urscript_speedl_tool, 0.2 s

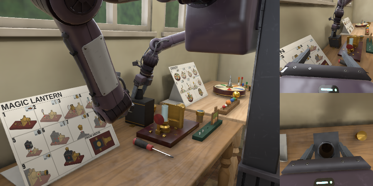R -3 326 1245, -30 93 20, 57 0 82, 80. L -86 238 808, -1 19 98, 96 26 -4, 110. Base. Camera 1292, 0 25 97, 100 -2 0

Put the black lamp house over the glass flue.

speedl(in_tool([0.002, 0.000, 0.009, 0.00, 0.00, 0.00]), a=5) # right
rq_move(70) # right
speedl(in_tool([0.000, 0.000, 0.000, 0.00, 0.00, 0.00]), a=5) # left
rq_move(0) # left
set_base([0.000, 0.000, 0.00])
